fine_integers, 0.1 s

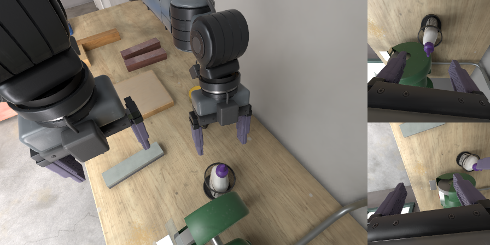R 551 -5 1216, 0 0 -100, 0 100 0, 94. L 577 192 1114, 32 -9 -94, 25 97 0, 85. Camera 721 44 1478, -52 24 -82, 48 87 -5
55128,-502,121597,1,-31410,-8,9400,57708,19162,111419,3501,27806,-649,8535

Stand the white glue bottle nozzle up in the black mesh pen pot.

55125,-503,121599,0,-31417,-1,9400,56778,19430,113849,3516,27840,-653,9400
